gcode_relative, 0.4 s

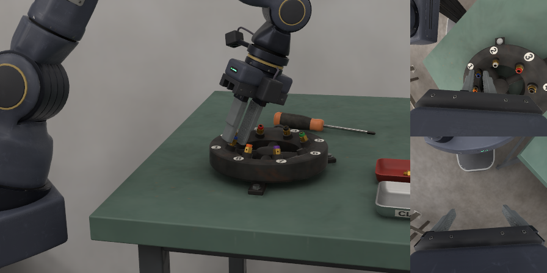R 377 12 295, 0 0 -100, 0 100 0, 110. L 167 519 63, -12 -36 -93, -15 93 -34, 20. Camera 1119 -15 408, -85 43 -30, 45 89 -2

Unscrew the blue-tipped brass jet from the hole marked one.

T2 G91 G1 X0.5 Y0.8 Z0.2 A0.7 B-16.7 C-42.8 S20.0
